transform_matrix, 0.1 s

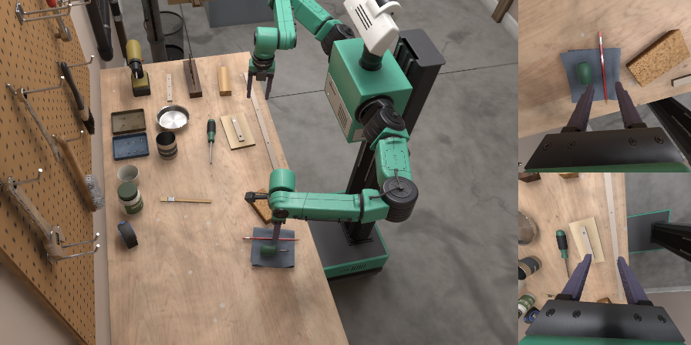R 359 -130 1052, 7 -2 -100, -97 25 -7, 50. L 408 328 949, 1 0 -100, -25 -97 -1, 40. Camera 648 963 2134, -16 -57 -80, -97 23 3
right matrix: -0.246 -0.967 0.067 0.359 -0.969 0.246 -0.016 -0.130 -0.001 -0.069 -0.998 1.052; gripper: 0.050
left matrix: 0.967 -0.253 0.011 0.408 -0.254 -0.967 0.003 0.328 0.010 -0.006 -1.000 0.949; gripper: 0.040

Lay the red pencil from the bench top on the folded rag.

left matrix: 0.967 -0.253 0.002 0.394 -0.253 -0.967 0.003 0.327 0.001 -0.003 -1.000 0.991; gripper: 0.048
